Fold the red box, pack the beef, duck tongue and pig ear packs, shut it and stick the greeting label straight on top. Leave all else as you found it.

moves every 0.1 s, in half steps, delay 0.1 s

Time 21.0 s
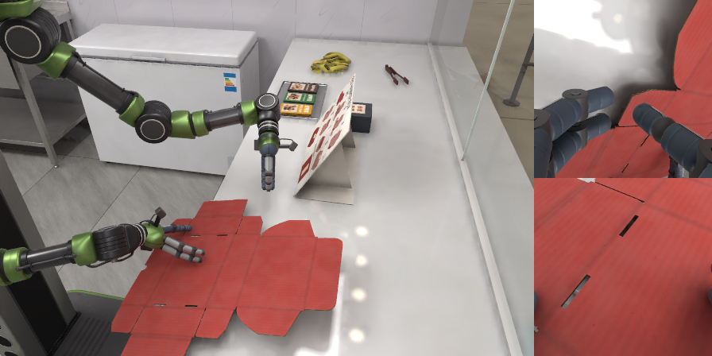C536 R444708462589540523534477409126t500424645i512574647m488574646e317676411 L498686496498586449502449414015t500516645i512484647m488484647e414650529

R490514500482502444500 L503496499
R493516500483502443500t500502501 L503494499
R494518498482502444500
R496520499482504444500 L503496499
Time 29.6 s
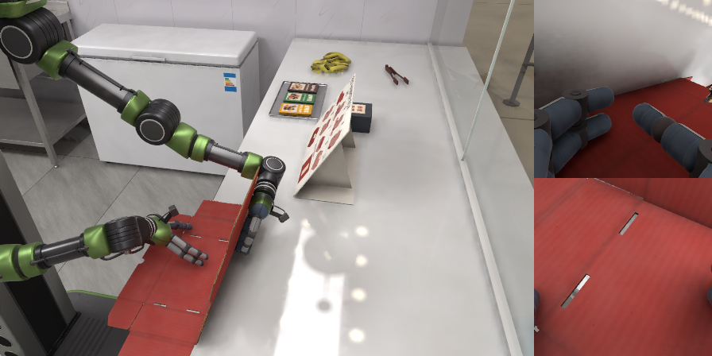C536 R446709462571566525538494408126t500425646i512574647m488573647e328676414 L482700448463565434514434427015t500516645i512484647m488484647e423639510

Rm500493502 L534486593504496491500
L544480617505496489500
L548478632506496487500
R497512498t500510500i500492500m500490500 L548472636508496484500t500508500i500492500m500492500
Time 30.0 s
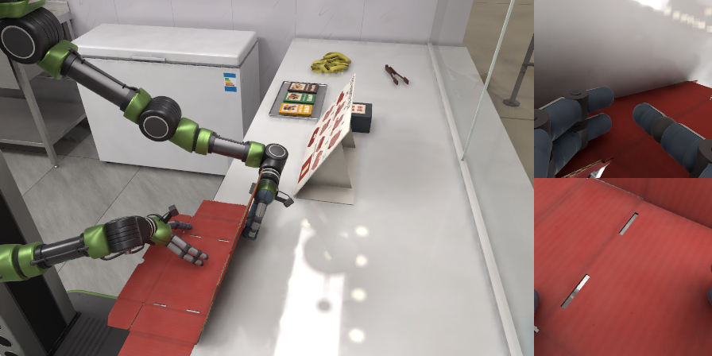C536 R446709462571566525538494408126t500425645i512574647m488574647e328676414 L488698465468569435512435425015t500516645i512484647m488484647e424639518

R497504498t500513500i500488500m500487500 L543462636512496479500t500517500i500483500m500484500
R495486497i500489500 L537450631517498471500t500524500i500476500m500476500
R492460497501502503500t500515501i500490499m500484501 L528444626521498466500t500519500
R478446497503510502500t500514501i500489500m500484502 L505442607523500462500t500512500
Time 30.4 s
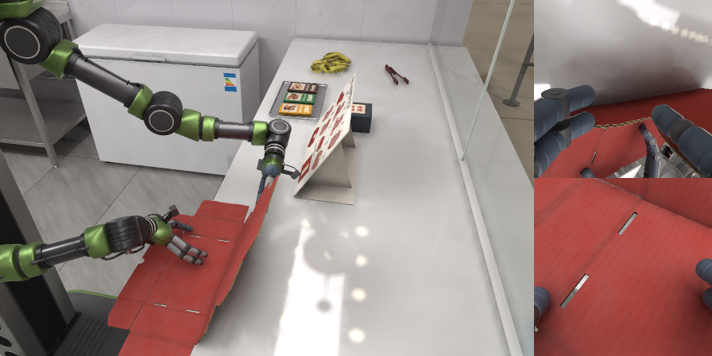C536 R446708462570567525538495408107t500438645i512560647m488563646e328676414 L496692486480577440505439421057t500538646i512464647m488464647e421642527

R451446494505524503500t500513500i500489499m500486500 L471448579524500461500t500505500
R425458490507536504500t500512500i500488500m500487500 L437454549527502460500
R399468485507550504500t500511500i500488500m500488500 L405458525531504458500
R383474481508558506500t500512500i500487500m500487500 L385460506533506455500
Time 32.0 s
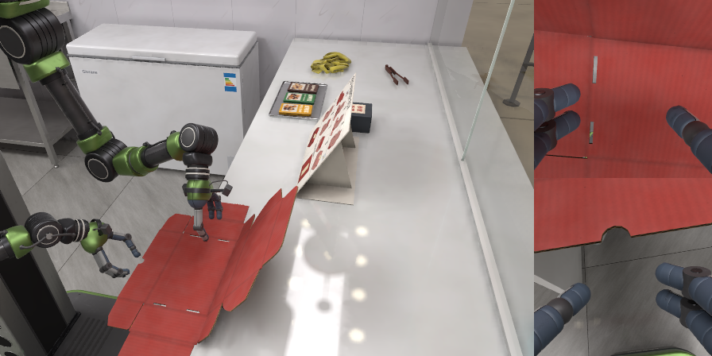C536 R401718452568572484472505404050t500466645i512533646m488533647e295667386 L459694457513599500477503403066t500542646i512460647m488460647e381669507

L501560484
L502534494
hold
hold
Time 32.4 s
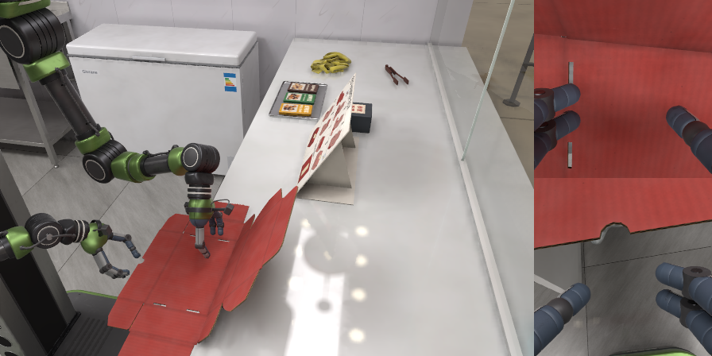C536 R401718452567572484472504404050t500466645i512533646m488533647e295667386 L459702455513599500477503403066t500542646i512460647m488460647e380670507

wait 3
L497498501
L496496499
R501500503 L494494501
hold
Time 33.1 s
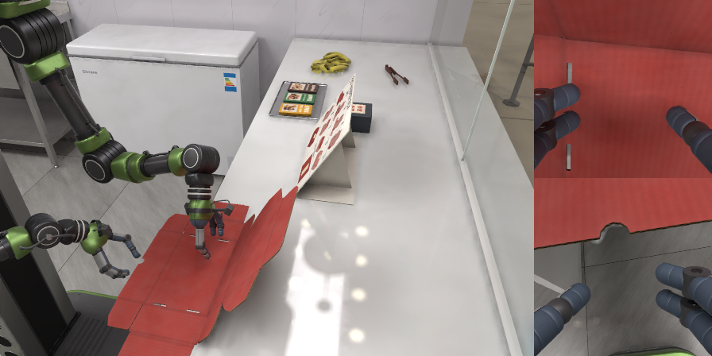C536 R401718452567572484472504404050t500466645i512533646m488533647e295667386 L459702455513599500477503403066t500542646i512460647m488460647e380670507

hold
hold
R502500501 L499508502
R504502501 L500518500
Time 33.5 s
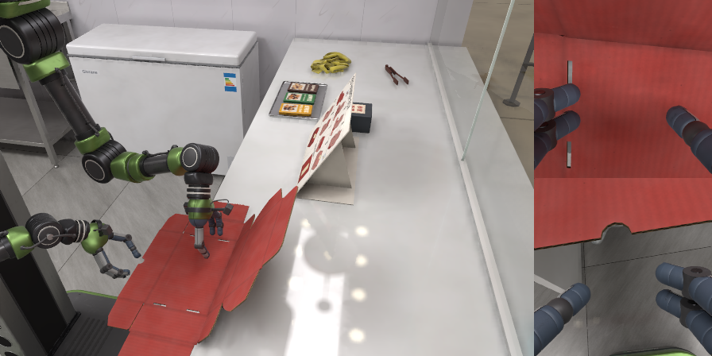C536 R401718452567572484472504404050t500466645i512533646m488533647e295667387 L459702455513599500477503403066t500542646i512460647m488460647e380670507

R510506500 L502532501
R517508497 L502540501
R519510496 L502544501
R522508496 L502542501
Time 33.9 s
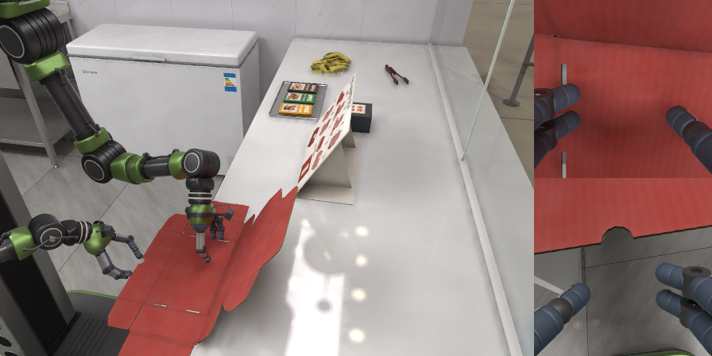C536 R403719451567572484472505404050t500466645i512533646m488533647e295668389 L460708455513599500477503403066t500542646i512460647m488460647e379670507

R525490495 L502532501
R528468495 L501522503501500498500
R525448495
R519436496
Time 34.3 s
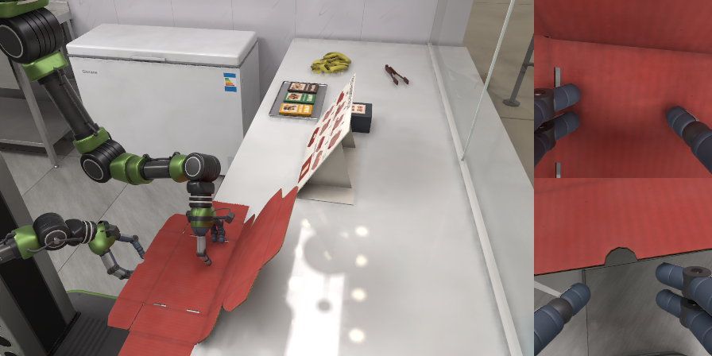C536 R407716451568572484472504404050t500466645i512533646m488533647e296669392 L460709455514599499477502403065t500542645i512460647m488459646e379670507

R518430498
R523428499
R534432496i500500501
R544440491 Lt500500501
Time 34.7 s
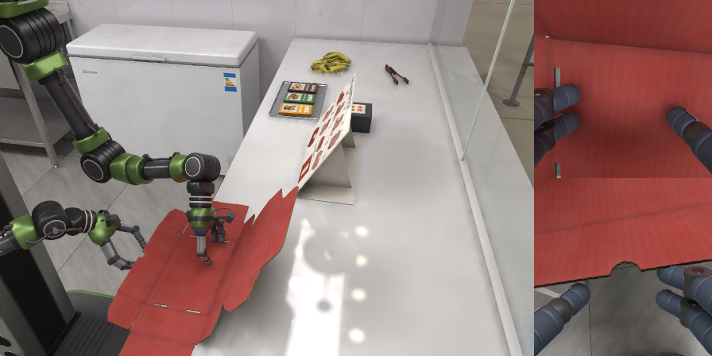C536 R410706450567572484472505404051t500466645i512535647m488533647e296670394 L460709455514599499477502403066t500542645i512460647m488459646e379670507

R553450485i500498500
R561456481
R567464480 Lm500499502
R571470481i500498500
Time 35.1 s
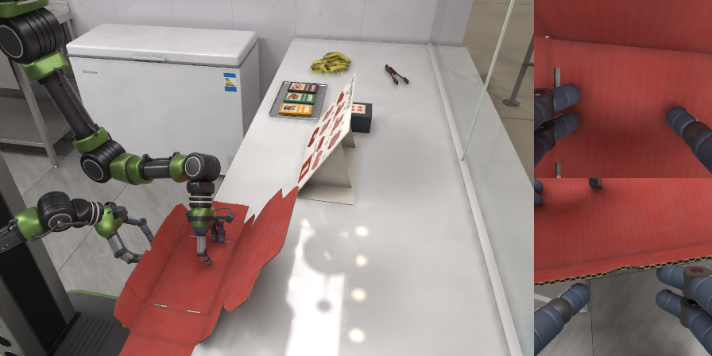C536 R418699448567572484472505404050t500466645i512533647m488533647e300672401 L460709455514599498477502403066t500542645i512460647m488459646e379670507

R574480480
R576492481
R576506481
R573518482
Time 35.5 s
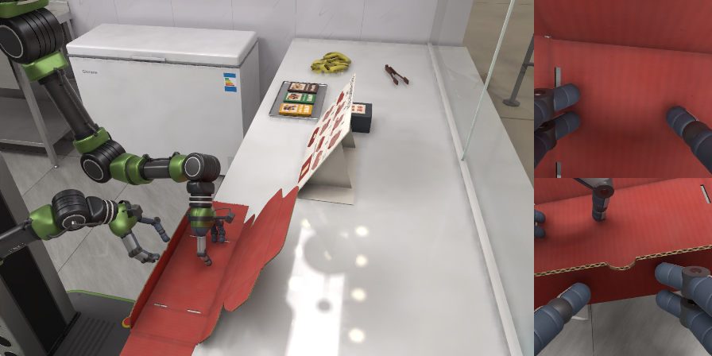C536 R429697445567572484472505404050t500466645i512532647m488533647e308674407 L460709455514599499477502403065t500542645i512460647m488459647e379670507

R567528483
R561534485
R543528490500500500500 Lm500498501
Ri500501500
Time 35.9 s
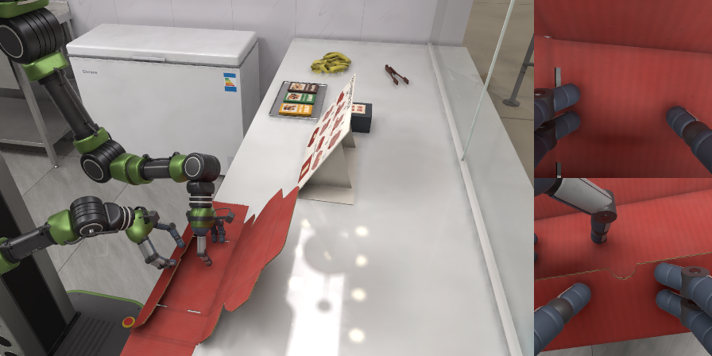C536 R437700443567572484472505404049t500466645i512532647m488533646e314675410 L460709455515599499478502403065t500542646i512460647m488459647e379670507

L496522502
hold
Rt500499501
hold
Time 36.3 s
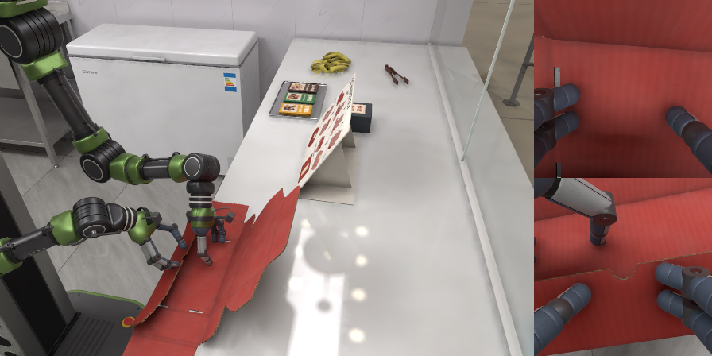C536 R438701443567572484472504404050t500467645i512533647m488533646e315675410 L460709455515599499478502403065t500542646i512460647m488459647e379670507

hold
hold
Rt500498501
hold
Rm500499502 Lt500501500m500498501
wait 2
Rt500498501m500499502
hold
R514512497t500497501 Lt500502501
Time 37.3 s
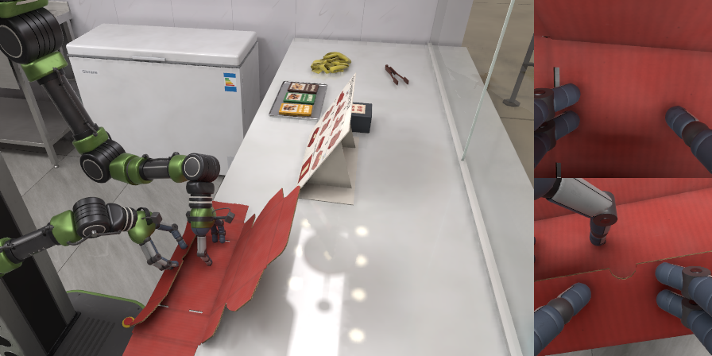C536 R438701443567572484472504404050t500466645i512533647m488533646e315675410 L460709455515599499478503403065t500542645i512460647m488459647e379670507

R508506498
R497498501
R481486507
R463478511
R446476516
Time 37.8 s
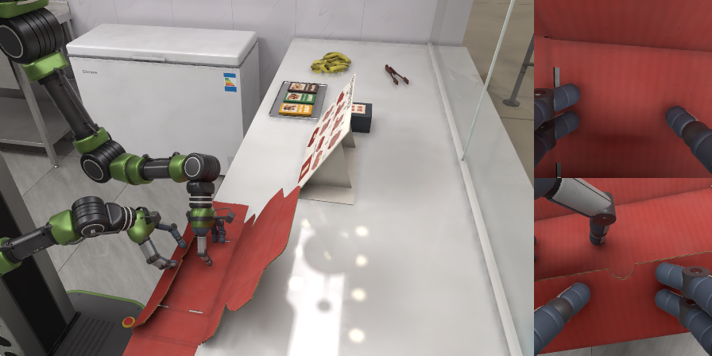C536 R436699443567572484472504404050t500465646i512533647m488532648e313675409 L460709455514599499478502403065t500542645i512460647m488459647e379670507

R434482516m500500499
R431492516
R434502516t500501500m500501499
R444508515t500502499
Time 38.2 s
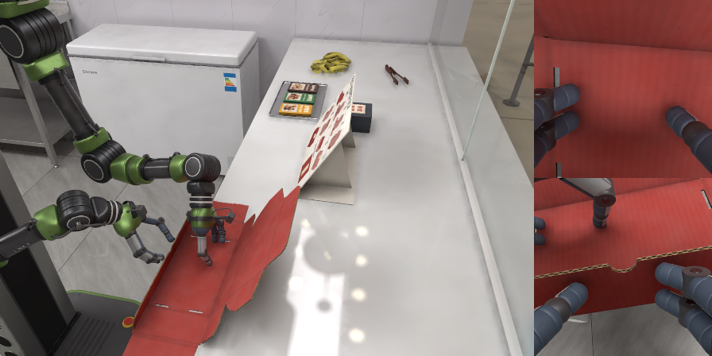C536 R426697446568572484472504404052t500464646i512533646m488532647e305674405 L460709455514599499477502403065t500542646i512460647m488459647e379670507

R455510513
R473508508 Lt500503501
R485504504
hold
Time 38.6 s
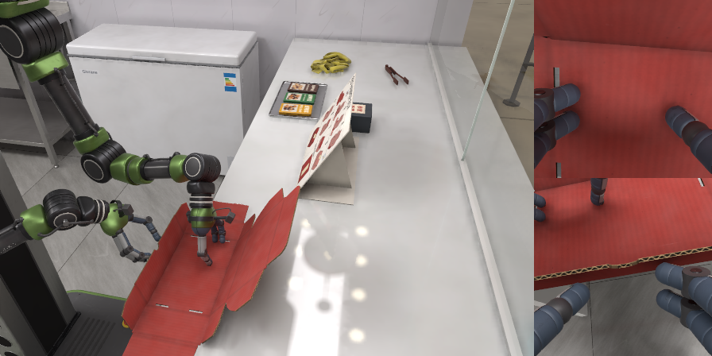C536 R419698448568572484472505404050t500466645i512533646m488533647e301672401 L460709455514599499477502403065t500542646i512460647m488459647e379670507

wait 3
Lt500503500
hold
R503502499
R503504499
hold
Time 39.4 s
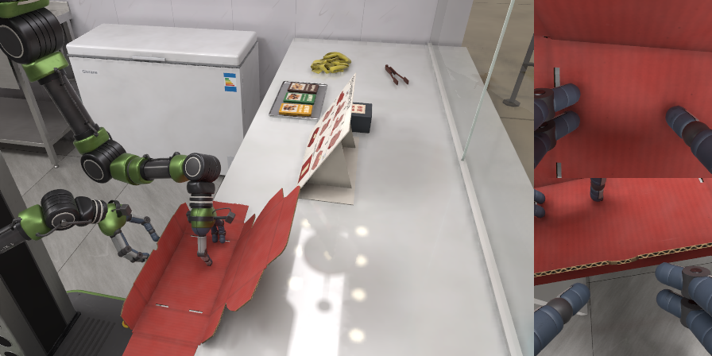C536 R419698448568572484472505404050t500466645i512533646m488533647e301672401 L460709455514599499478502403065t500542645i512460647m488459647e379670507

hold
hold
R495482489 Lt500503501
R489460478 L493522503501502498500
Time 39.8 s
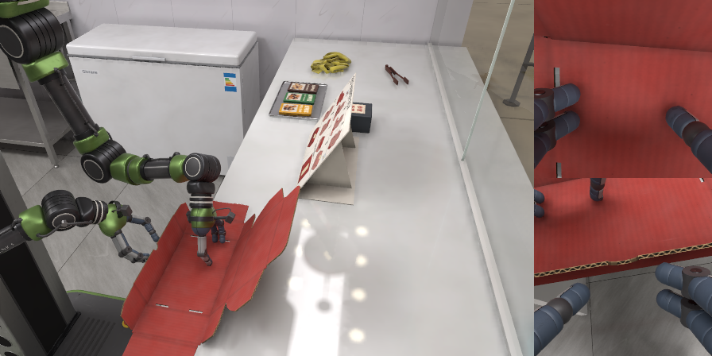C536 R419698447568572484472505404050t500466645i512533646m488533647e301672401 L460709455514599499478503403065t500542645i512460647m488459647e379670507

R483434454500498500500 L492522504501502496500
R486422432498494499500 L487522505500502493500
R503434403497486498500 L484522506501502491500m500497501
R522452382496476495500 L478522507501502488500
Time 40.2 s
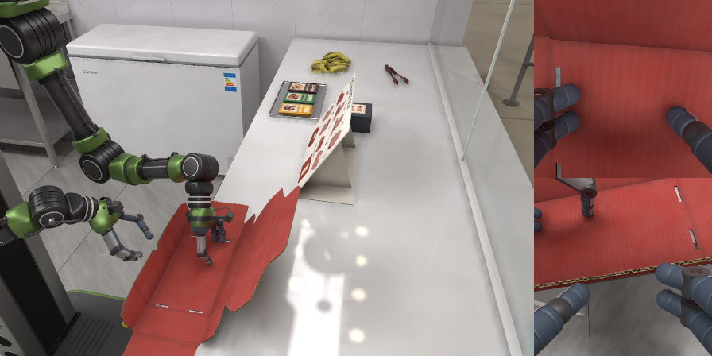C536 R417688438568572485475504403050t500466645i512533646m488533647e296671404 L460709455518598498477503403065t500542646i512460647m488459647e377671508

R539468367495470494500 L473522508500502486500
R547474363494466491500 L469522510500502483500
R554482363496466488500 L473522508501502481500
R558492365498464484500 L478522507501502481500
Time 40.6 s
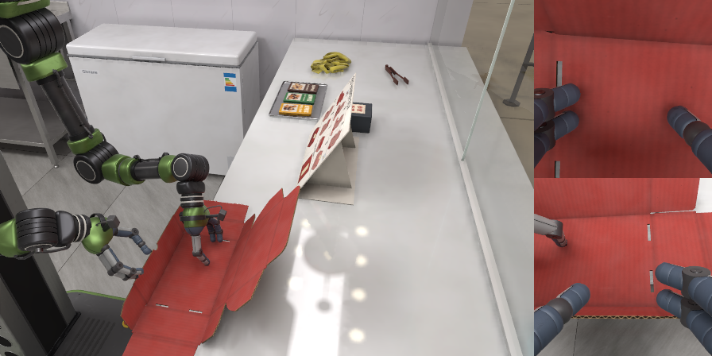C536 R424683417572569496492503400050t500466645i512533646m488533647e303673417 L458708455528596497477504403068t500544646i512460647m488458647e370673511

R567516376507464478500 L482522505501502484500
R578538389518462474500 L486522507500502486500t500501500m500498500
R588560403527460467500 L487522505501502488500t500498500i500502500m500501500
R591572412534460465500 L487522505501502491500t500494500i500504500m500505500
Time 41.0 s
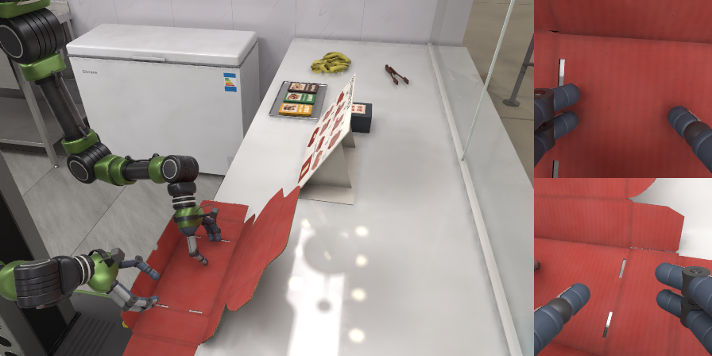C536 R436688400579559517514510401050t500466645i512533646m488533647e322676414 L457708456538593496477505403068t500544646i512460647m488458646e365674513

R580568429532466466500 L489522505503500495500t500493499i500505499
R563554446526474472500 L489522505504500498500i500503499
R540534466517484482500 Lt500495500i500500499
Li500498500m500505500
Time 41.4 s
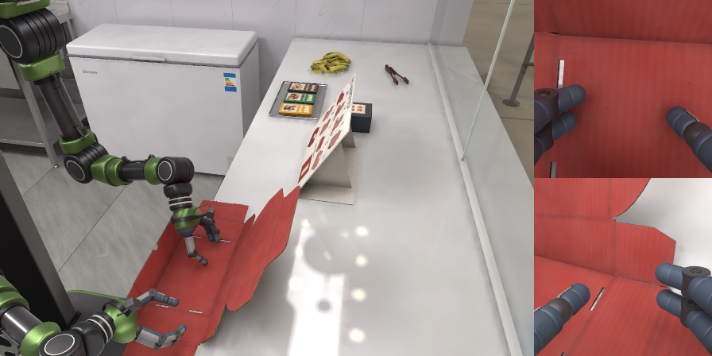C536 R448697391582541539533521408050t500466645i512533646m488533647e338674403 L457708455541591496477506403064t500542645i512464646m488457646e363675514

Lt500497500m500504500
Lt500498501i500498501
Li500498501
Lt500498501
Li500499500m500503501
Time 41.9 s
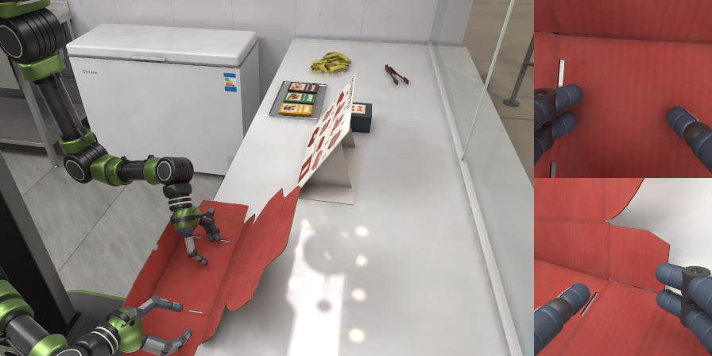C536 R449698390582540540534522409050t500466645i512533646m488533647e339674402 L457708455541591496477506403066t500542645i512460647m488457646e363675514

hold
hold
R498498503 Lt500499500
Lm500502500
hold
L491522506i500499500
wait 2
R511504498501498506500
R525512495502498511500
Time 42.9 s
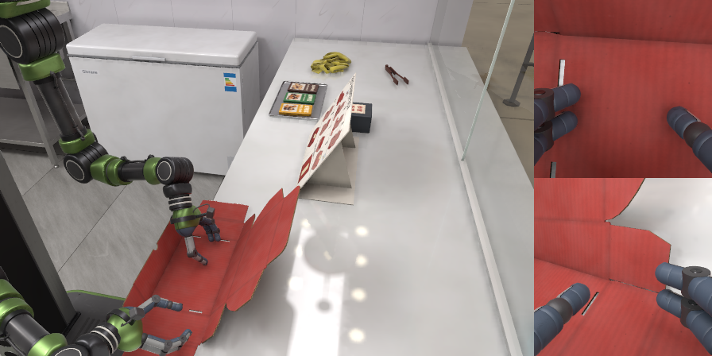C536 R449698390582540540534522409050t500466645i512533646m488533647e339674402 L457708455541591496477506403067t500543645i512460647m488458646e363675514

R546520490504498519500
R561528485505498525500
R569534484507496529500
R568532488506496531500
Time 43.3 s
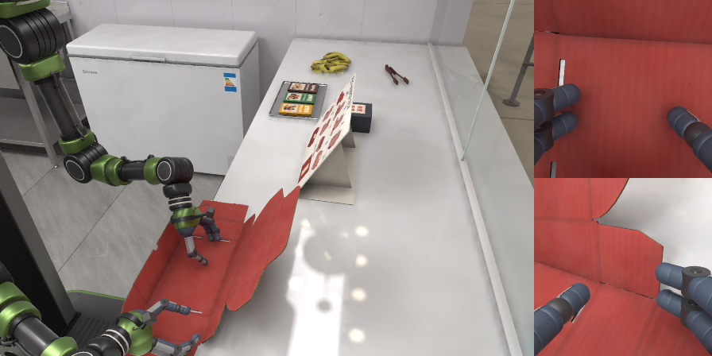C536 R456701388577547542533528410050t500466645i512533646m488533647e349671396 L457708455541591496477506403067t500543645i512460647m488458646e363675514

R552522509504498522500
R530508530499504516500
R505494542488514514500
R484480545479524517500
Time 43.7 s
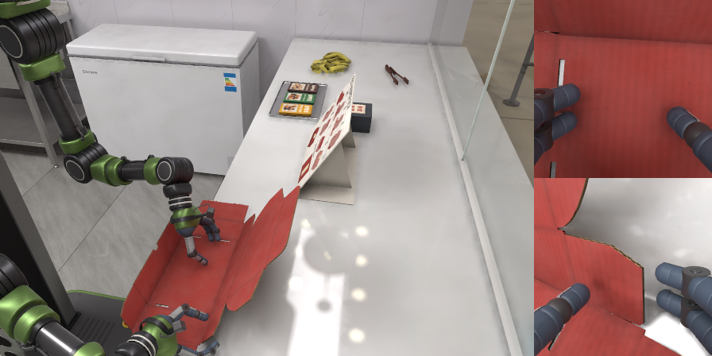C536 R463705390571555544529533410050t500466645i512533646m488533647e355669395 L457708455541591496477506403067t500543645i512460647m488457646e363675514

R474472545470536523500
R471468546464544531500t500504500i500496500m500495500
R476466546463546540500t500505500i500495500m500499500
R480468547467542548500t500508500i500491500
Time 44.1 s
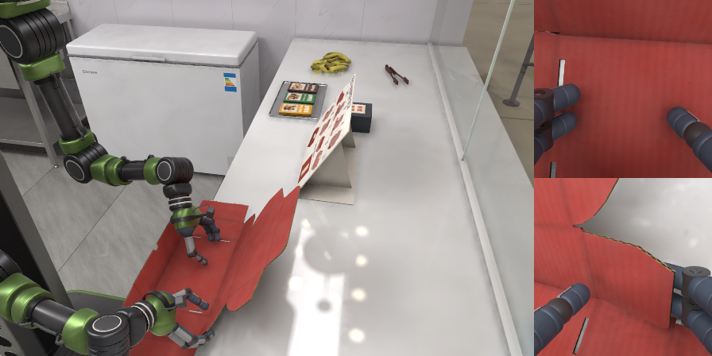C536 R460702396568571520508520402048t500467645i512531646m488533647e344673404 L457708455541591496477506403067t500543645i512460647m488457646e363675514

R487470547475536558500t500512500i500488500
R495476547482532565500t500501500i500499500m500497499
R502480547492524569500t500502499i500499499m500493499
R506486545499516569500t500505497i500496498m500490498
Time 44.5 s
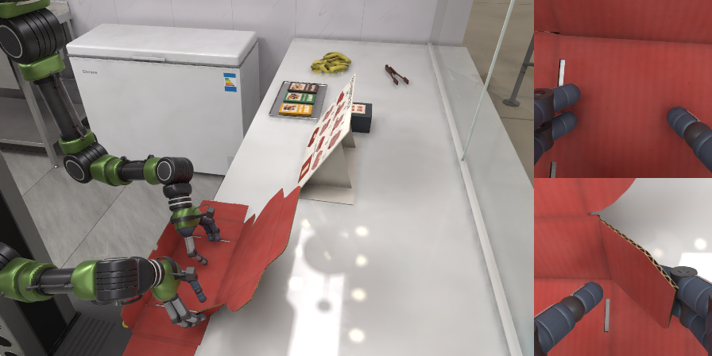C536 R457699403544590498485505401037t500475645i512525647m488532647e352672407 L457708455541591496477506403067t500543645i512460647m488457646e363675514

R506490533500512553500t500511496i500492497m500488497
R504492519500510536500
R500496510498510521500t500510497i500490498m500489498
R501498506497508512500i500492499m500491499
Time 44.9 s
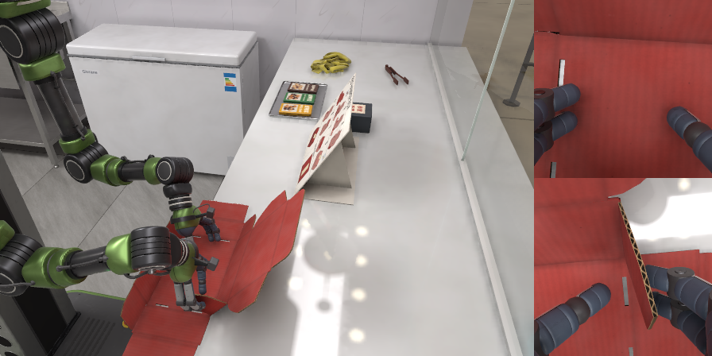C536 R458697407517598495478499403019t500484642i512519644m488522644e363667407 L457708455541591495477505403067t500543645i512460647m488458646e363675514

R502500504496508509500t500506499i500492499m500492499
R502500504496508509500t500505500i500493499m500494499
R502500504497510508500t500504500i500494499m500495499
R502500504497510508500t500504500i500494499m500495500
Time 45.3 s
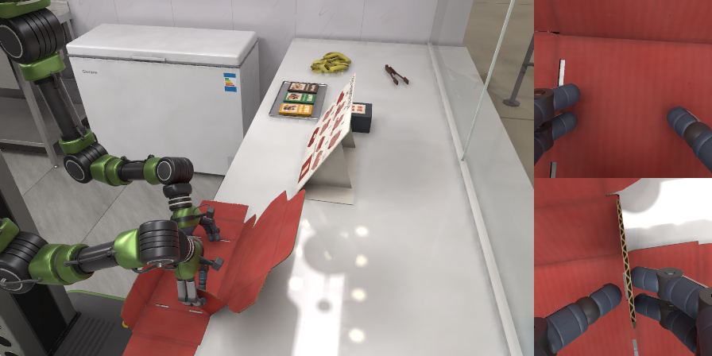C536 R458697408511599492473496404004t500492640i512512644m488513643e365666407 L457708455541591495477505403067t500543645i512460647m488458646e363675514

R502500504496510507500t500504500i500494499m500495500
R502500504494508508500t500504499i500494499m500495499
Rt500505499i500494499m500495499
Rt500506498i500493498m500494498
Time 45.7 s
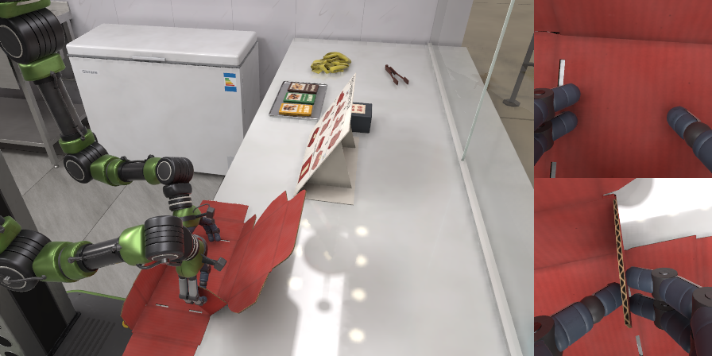C536 R458697408507599489469492405000t500493641i512509644m488510644e367665408 L457708455541591495477505403067t500543645i512460647m488458646e363675514

Lt500498501
Rm500494498
Rt500506497
hold
R499502502500502500500i500493498
R497506505497506493500
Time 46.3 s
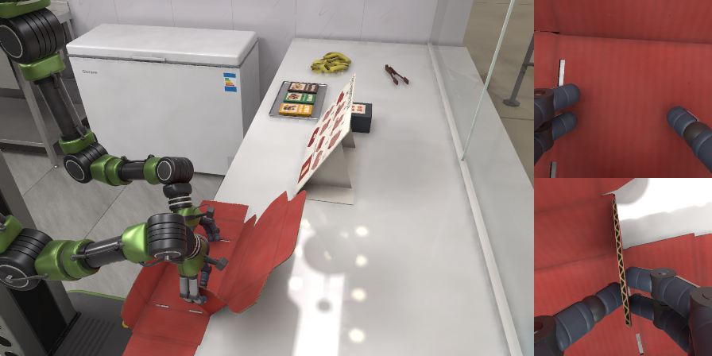C536 R458697408506599489468491406000t500494641i512509644m488510644e367665408 L457708455541591495477505403067t500543645i512460647m488457646e363675514

R492510512493512486500
R487518520485522473500
R484526528480532462500
R483530529479542457500 Lm500503501
